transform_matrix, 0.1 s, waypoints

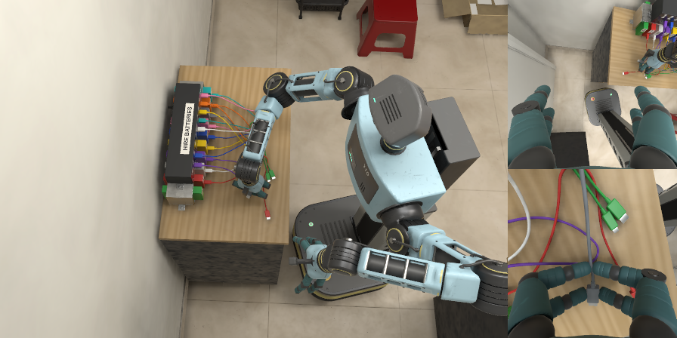R 403 -135 832, -8 -10 -99, -79 61 0, 0, tips 19 -8 109, 19 7 109, -19 14 108, -19 -14 107. L 344 228 1153, 29 -21 -93, -21 -97 15, 112, tips 19 66 131, 19 -66 131, -19 -66 131, -19 66 131. Base. Camera 522 477 2435, -8 -39 -92, -97 22 -1
right matrix: -0.602 -0.794 -0.079 0.403 -0.788 0.607 -0.100 -0.135 0.127 0.002 -0.992 0.832; gripper: 0.000; thumb: 0.019 -0.008 0.109; index: 0.019 0.007 0.109; middle: -0.019 0.014 0.108; ring: -0.019 -0.014 0.107
left matrix: 0.933 -0.211 0.291 0.344 -0.153 -0.965 -0.211 0.228 0.326 0.153 -0.933 1.153; gripper: 0.112; thumb: 0.019 0.066 0.131; index: 0.019 -0.066 0.131; middle: -0.019 -0.066 0.131; ring: -0.019 0.066 0.131
base: 0.000 0.000 0.000

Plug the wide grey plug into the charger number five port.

right matrix: -0.755 -0.652 -0.070 0.393 -0.649 0.759 -0.064 -0.156 0.095 -0.003 -0.996 0.894; thumb: 0.019 -0.002 0.105; index: 0.019 -0.003 0.102; middle: -0.019 0.006 0.103; ring: -0.019 -0.006 0.103
left matrix: 0.932 -0.215 0.292 0.344 -0.155 -0.964 -0.215 0.229 0.328 0.156 -0.932 1.153
base: 0.001 0.001 0.000
